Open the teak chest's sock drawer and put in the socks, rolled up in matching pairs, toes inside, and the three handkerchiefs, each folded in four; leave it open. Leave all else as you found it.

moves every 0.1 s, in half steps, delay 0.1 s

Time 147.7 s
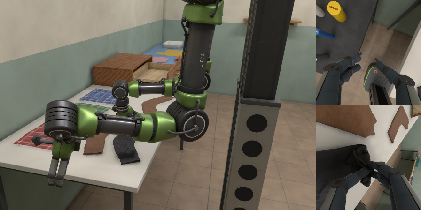C522 R475649552541570559540428557000t500495640i512509645m488508645e546584535 L430626412479598500498500600034t500526645i512475647m488475647e522584427

R499498494509500494500
hold
hold
hold
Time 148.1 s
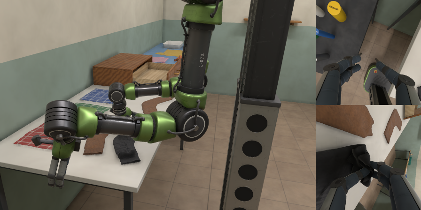C522 R475649551544565562538424553000t500495640i512509645m488508645e541583535 L430626412479598500498500600034t500526645i512475647m488475647e522584427

R500506498503500497500
R499512496507500496500
R497518495509500494500
R497518495509500494500
R494518491503500497500
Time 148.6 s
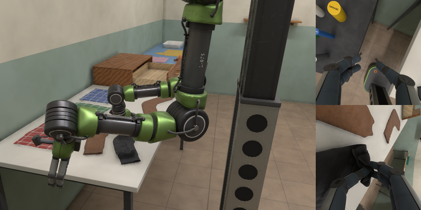C522 R475650551545562564536421550000t500495640i512509645m488508645e539583534 L430626412479598500498500600034t500526645i512475647m488475647e522584427

R493518489497500503500
R496512491486500512500
R499506496478500518500i500479489
R502500500472500519500t500519489
